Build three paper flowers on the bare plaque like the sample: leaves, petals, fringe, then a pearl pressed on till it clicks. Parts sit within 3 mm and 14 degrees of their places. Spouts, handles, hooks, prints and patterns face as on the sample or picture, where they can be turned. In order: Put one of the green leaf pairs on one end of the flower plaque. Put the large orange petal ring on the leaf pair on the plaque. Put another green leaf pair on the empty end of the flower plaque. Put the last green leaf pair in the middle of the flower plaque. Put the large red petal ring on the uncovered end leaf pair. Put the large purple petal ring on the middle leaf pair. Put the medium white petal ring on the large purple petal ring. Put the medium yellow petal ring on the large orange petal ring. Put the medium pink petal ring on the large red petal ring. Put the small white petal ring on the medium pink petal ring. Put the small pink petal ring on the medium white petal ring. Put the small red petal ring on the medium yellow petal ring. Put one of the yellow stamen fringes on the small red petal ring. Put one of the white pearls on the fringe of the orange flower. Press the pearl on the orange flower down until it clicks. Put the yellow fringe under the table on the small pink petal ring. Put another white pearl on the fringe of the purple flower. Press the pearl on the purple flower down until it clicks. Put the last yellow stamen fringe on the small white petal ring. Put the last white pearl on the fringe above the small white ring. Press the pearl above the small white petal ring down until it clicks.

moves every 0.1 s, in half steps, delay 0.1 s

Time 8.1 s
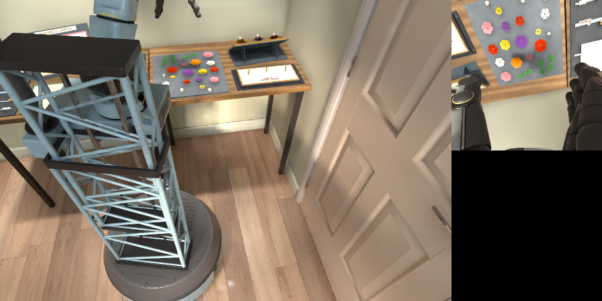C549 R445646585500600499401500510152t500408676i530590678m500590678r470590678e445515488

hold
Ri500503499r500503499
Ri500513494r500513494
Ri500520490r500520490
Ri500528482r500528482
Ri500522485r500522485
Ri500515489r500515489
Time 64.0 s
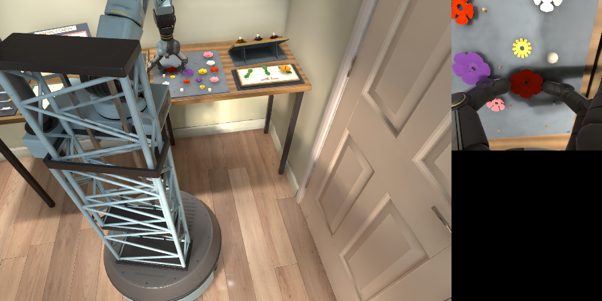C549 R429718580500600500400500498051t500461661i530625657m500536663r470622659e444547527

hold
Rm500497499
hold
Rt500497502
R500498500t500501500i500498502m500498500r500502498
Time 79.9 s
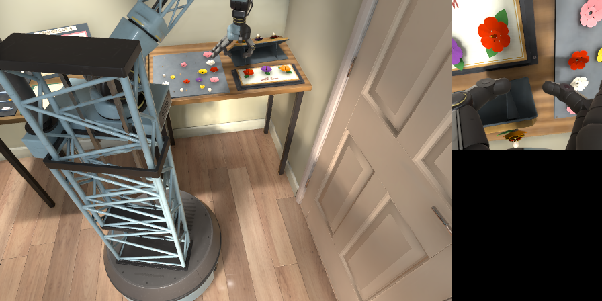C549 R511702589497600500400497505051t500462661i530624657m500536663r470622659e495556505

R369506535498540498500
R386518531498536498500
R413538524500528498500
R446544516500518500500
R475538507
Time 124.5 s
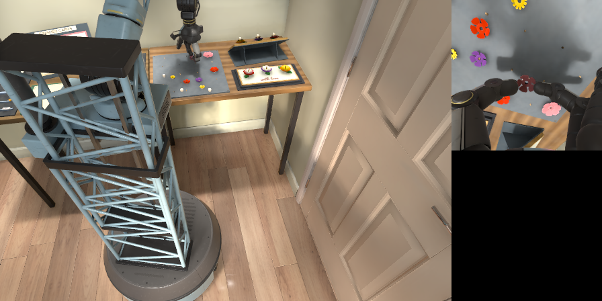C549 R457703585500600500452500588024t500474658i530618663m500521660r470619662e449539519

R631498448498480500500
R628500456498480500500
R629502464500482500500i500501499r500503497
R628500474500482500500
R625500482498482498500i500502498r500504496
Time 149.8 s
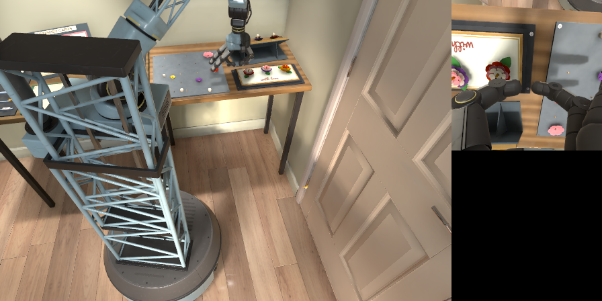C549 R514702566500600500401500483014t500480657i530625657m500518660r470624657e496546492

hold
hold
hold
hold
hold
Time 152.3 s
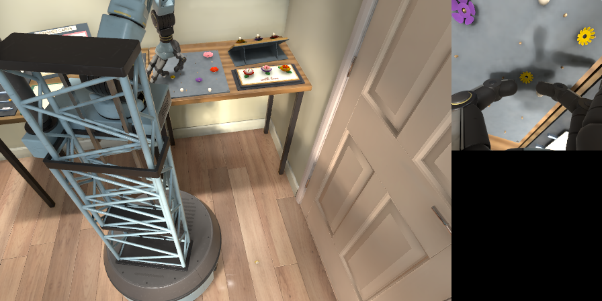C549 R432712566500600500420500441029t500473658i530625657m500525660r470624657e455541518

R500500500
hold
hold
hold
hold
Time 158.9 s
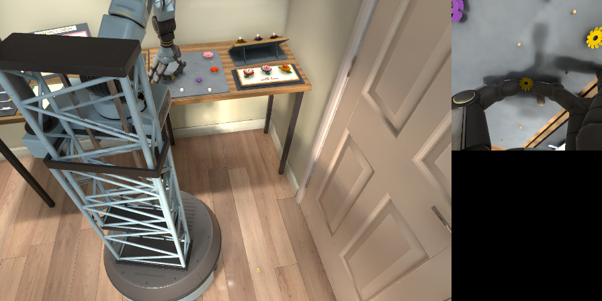C549 R431719566500600500420500439019t500477658i530617662m500519660r470618662e454545522

hold
hold
hold
hold
hold
hold
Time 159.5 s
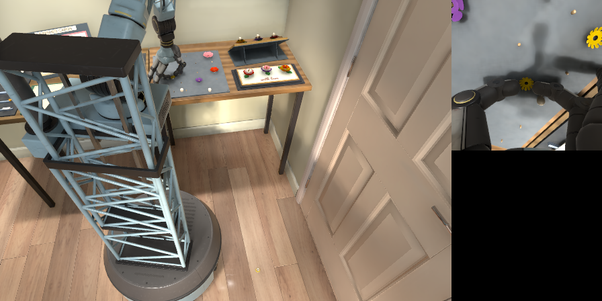C549 R431719566500600500420500439018t500478658i530617662m500519659r470618662e454545522

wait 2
R500496500
R500490500
R500484500
R500482500
R500488498
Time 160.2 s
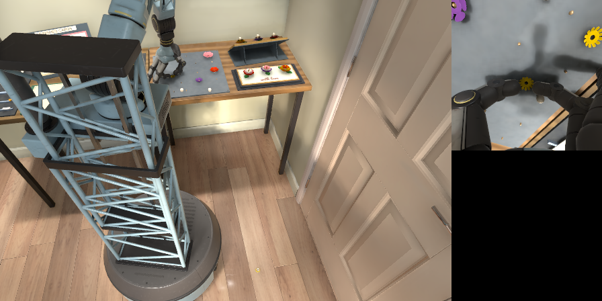C549 R431717566500600500420500439018t500478658i530617662m500519659r470618662e454543520

hold
hold
hold
R502490500
R504476500
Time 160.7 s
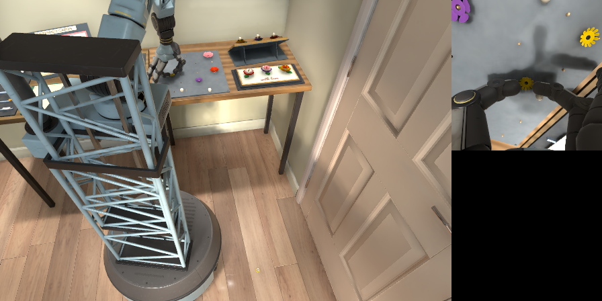C549 R431715565500600500420500439018t500478658i530617662m500519659r470618662e454542519

R520454504
R543440507500504500500
R583450509500514500500
R617470513500524500500
R633488517500526500500
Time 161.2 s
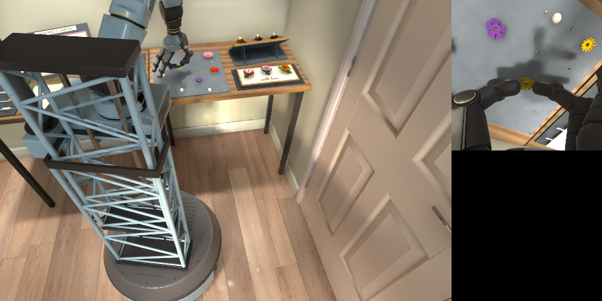C549 R445703567500600500416500445018t500478658i530617662m500519659r470618662e462536510

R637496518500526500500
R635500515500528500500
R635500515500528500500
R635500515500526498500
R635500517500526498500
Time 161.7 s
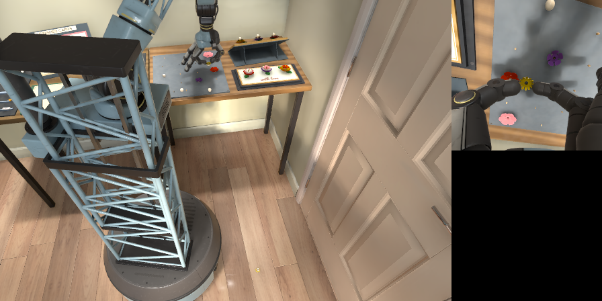C549 R478702571499600500406499466018t500478658i530617662m500519659r470618662e481540502

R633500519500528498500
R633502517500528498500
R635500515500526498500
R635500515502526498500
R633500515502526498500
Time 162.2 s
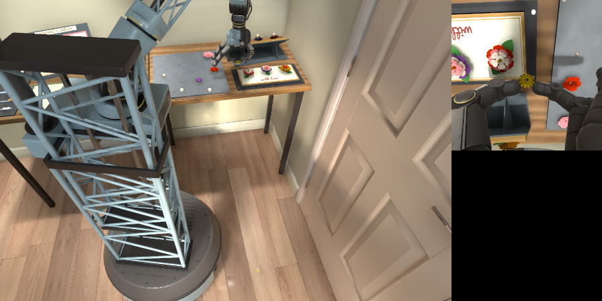C549 R518702576500600499400500493017t500478658i530617662m500519659r470618662e495550498

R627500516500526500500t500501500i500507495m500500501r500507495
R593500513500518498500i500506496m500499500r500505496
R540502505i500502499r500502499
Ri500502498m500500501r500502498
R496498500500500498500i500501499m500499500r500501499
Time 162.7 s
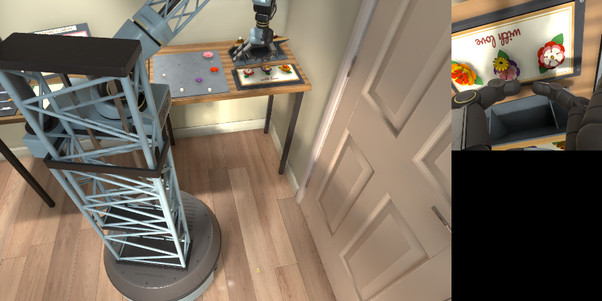C549 R541702579500600500400500509016t500479658i530623659m500518659r470623659e505561497

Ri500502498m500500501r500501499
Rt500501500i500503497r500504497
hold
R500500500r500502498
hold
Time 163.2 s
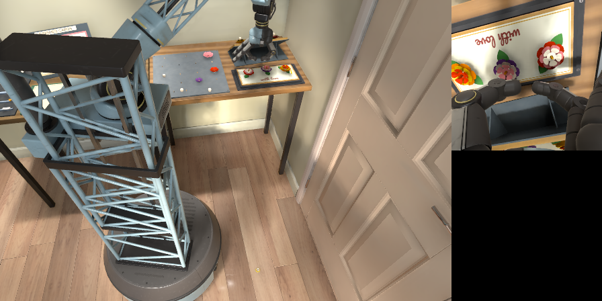C549 R541702579500600500400500509016t500479658i530622659m500518660r470625657e505560497

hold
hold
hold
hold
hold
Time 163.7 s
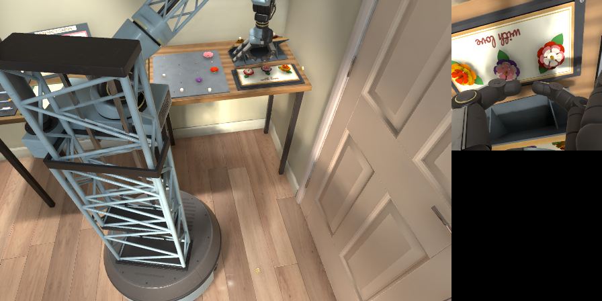C549 R541702579500600500400500509016t500479658i530622659m500518661r470624657e505560497

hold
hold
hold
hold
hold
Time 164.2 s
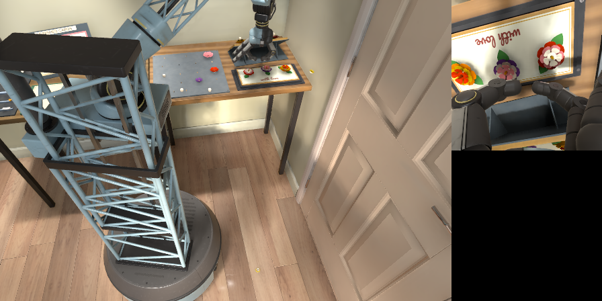C549 R541702579500600500400500509016t500479658i530622659m500518661r470624657e505560497

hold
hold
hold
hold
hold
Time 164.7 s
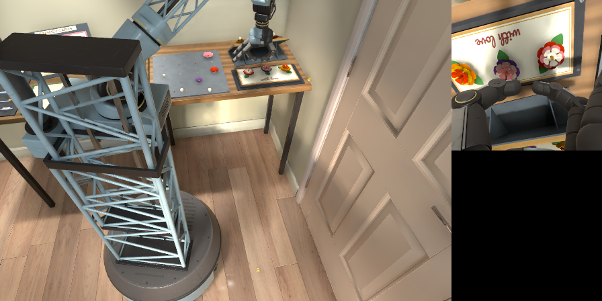C549 R541702579500600500400500509016t500479658i530622659m500518661r470624657e505560497

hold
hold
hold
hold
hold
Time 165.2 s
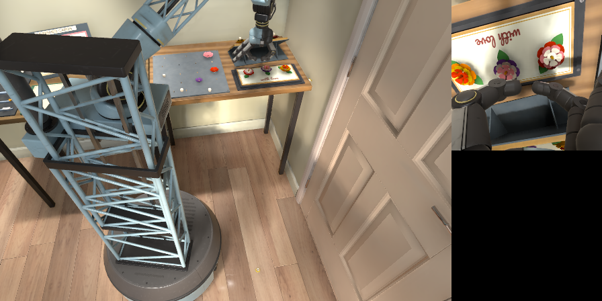C549 R541702579500600500400500509016t500479658i530622659m500518661r470624657e505560497

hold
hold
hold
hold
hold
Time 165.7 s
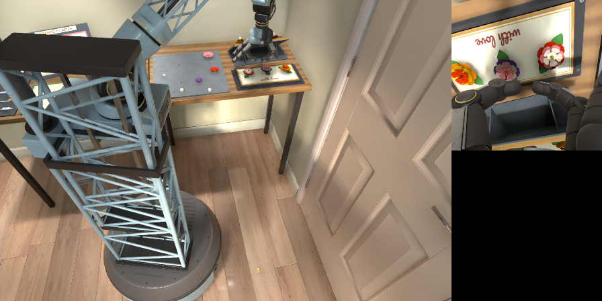C549 R541702579500600500400500509016t500479658i530622659m500518661r470624657e505560497

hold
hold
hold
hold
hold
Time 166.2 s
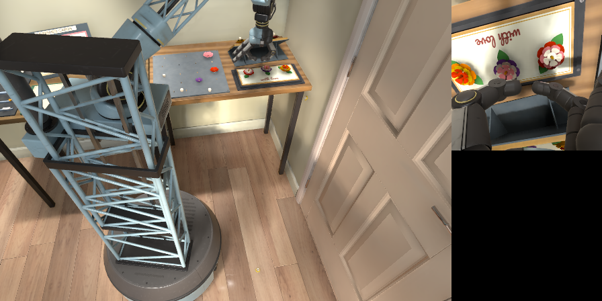C549 R541702579500600500400500509016t500479658i530622659m500518661r470624657e505560497

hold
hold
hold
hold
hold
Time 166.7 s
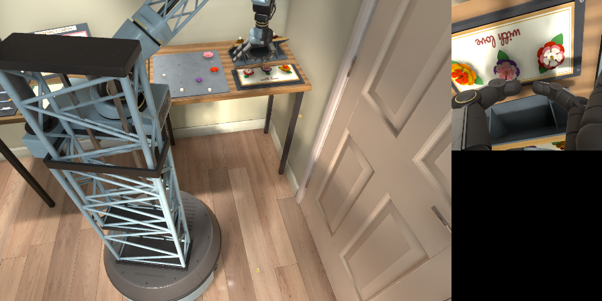C549 R541702579500600500400500509016t500479658i530622659m500518661r470624657e505560497

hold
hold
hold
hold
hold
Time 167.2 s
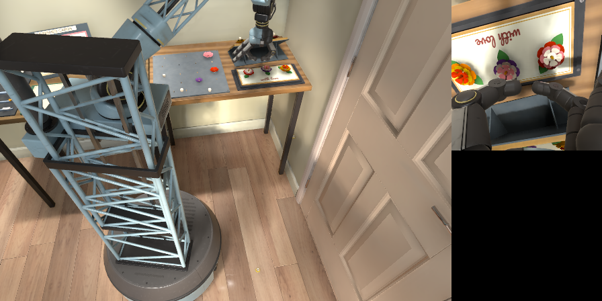C549 R541702579500600500400500509016t500479658i530622659m500518661r470624657e505560497

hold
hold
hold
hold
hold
